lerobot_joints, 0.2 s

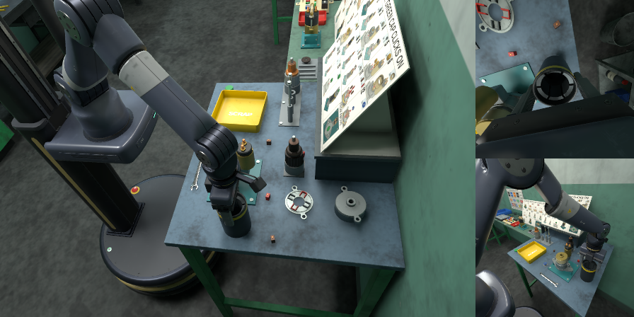R joints 29 51 73 -1 56 -29, 517 -258 97, -1 0 -100, 1 -100 0, 76. Torso joints 529. Base. Camera 705 -663 793, -22 61 -76, 97 17 -14
{"j1.pos": 29.3, "j2.pos": 51.2, "j3.pos": 73.2, "j4.pos": -0.6, "j5.pos": 55.9, "j6.pos": -29.3, "grip.pos": 69, "t1.pos": 529.2, "forward.pos": 0.0, "left.pos": 0.0, "turn_left.pos": 0.0}

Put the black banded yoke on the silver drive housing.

{"j1.pos": 29.1, "j2.pos": 49.2, "j3.pos": 73.1, "j4.pos": -0.7, "j5.pos": 57.9, "j6.pos": -29.7, "grip.pos": 62, "t1.pos": 529.5, "forward.pos": -0.1, "left.pos": 0.0, "turn_left.pos": 0.0}
